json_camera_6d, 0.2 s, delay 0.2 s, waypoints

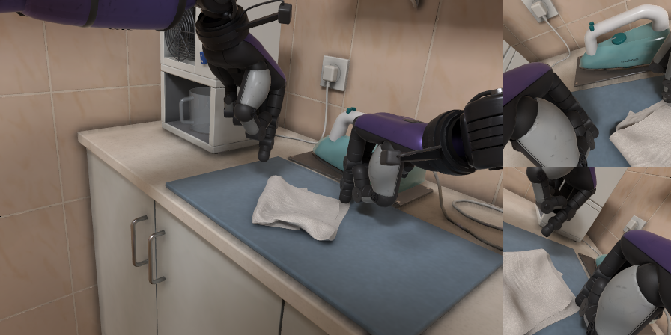R 188 52 805, -24 69 68, -15 -72 68, 0, tips 37 77 141, 30 83 218, 11 76 130, -17 70 116, -39 68 105. L 20 -33 850, 1 97 23, -42 21 -88, 0, tips 36 -77 140, 30 -84 218, 11 -76 130, -18 -70 116, -39 -68 105. Camera 1204, 7 -93 -37
{"right": {"position": [0.188, 0.052, 0.805], "rotation": [-0.958, -0.058, -0.280, -0.154, -0.722, 0.675], "gripper": 0.000, "thumb": [0.037, 0.077, 0.141], "index": [0.030, 0.083, 0.218], "middle": [0.011, 0.076, 0.130], "ring": [-0.017, 0.070, 0.116], "little": [-0.039, 0.068, 0.105]}, "left": {"position": [0.020, -0.033, 0.850], "rotation": [0.907, 0.087, -0.413, -0.422, 0.215, -0.881], "gripper": 0.000, "thumb": [0.036, -0.077, 0.140], "index": [0.030, -0.084, 0.218], "middle": [0.011, -0.076, 0.130], "ring": [-0.018, -0.070, 0.116], "little": [-0.039, -0.068, 0.105]}}

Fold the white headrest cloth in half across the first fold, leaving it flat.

{"right": {"position": [0.184, 0.053, 0.808], "rotation": [-0.956, -0.060, -0.288, -0.158, -0.722, 0.674], "gripper": 0.000, "thumb": [0.037, 0.077, 0.140], "index": [0.030, 0.084, 0.218], "middle": [0.011, 0.076, 0.130], "ring": [-0.017, 0.070, 0.116], "little": [-0.039, 0.067, 0.104]}, "left": {"position": [0.021, -0.032, 0.851], "rotation": [0.905, 0.090, -0.415, -0.425, 0.221, -0.878], "gripper": 0.000, "thumb": [0.036, -0.077, 0.140], "index": [0.030, -0.084, 0.218], "middle": [0.011, -0.076, 0.130], "ring": [-0.018, -0.070, 0.116], "little": [-0.039, -0.068, 0.106]}}
